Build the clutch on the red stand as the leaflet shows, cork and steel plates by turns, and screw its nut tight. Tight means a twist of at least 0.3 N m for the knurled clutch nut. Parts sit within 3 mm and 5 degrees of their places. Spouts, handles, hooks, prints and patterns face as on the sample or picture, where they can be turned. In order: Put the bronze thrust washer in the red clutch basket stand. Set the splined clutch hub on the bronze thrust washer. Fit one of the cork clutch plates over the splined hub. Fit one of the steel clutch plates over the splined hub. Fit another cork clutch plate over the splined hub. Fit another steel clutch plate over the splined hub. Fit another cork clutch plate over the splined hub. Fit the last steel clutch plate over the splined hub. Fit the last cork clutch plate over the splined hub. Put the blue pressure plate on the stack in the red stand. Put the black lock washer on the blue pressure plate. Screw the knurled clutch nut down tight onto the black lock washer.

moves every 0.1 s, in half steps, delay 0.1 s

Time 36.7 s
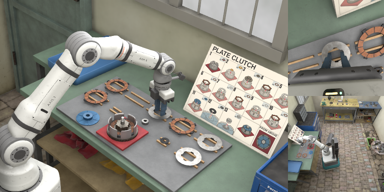C536 R528790623500600500555500417029e458692576

R500436500500502500500
R496418495500504500500
R483410483500508500500
R465414469500510500500
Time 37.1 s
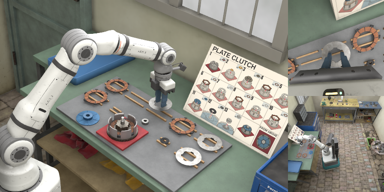C536 R527775621500600500553500415029e453687573

R442436450500512500500
R428462436500514500500
R417484427500514500500
R416494425500514500500
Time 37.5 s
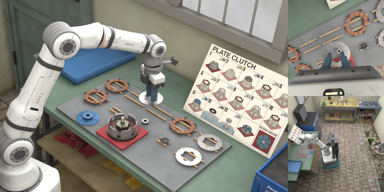C536 R513766609501600501545500411029e439677562

R414496424500514500500
R417498424500514503500
R424506431500512503500
R436518442498510501500
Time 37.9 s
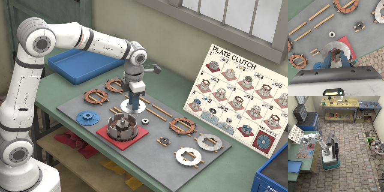C536 R496766594500600501536501407029e423669552

R458530465500508500500
R480538483
R496538495498502501500
R500530500498502501500
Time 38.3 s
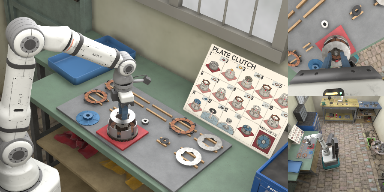C536 R491773589500600501533501405029e420669550

R501516502
hold
hold
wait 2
R499504498
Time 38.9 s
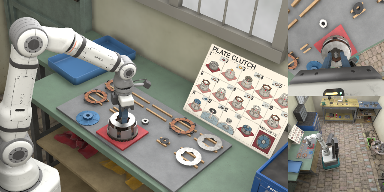C536 R491775589500600501532501405029e421669550

R499508498
R500514500
R500516500499500498500
R500514500
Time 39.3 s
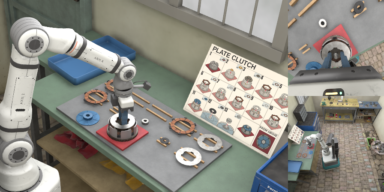C536 R491778589500600500532500405029e422669551

R500510500
hold
R500502500
hold
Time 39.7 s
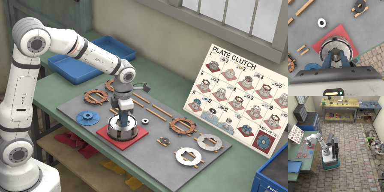C536 R491779589500600500532500405029e423669551

hold
hold
hold
hold
R500498500500500500491
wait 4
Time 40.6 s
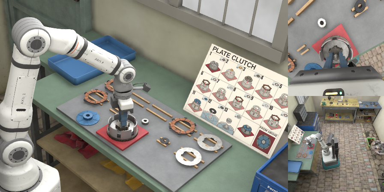C536 R491779589501600500532500405020e423669551

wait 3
R500482500500500500515
R500462500
R507438502
R520432504
R557450511
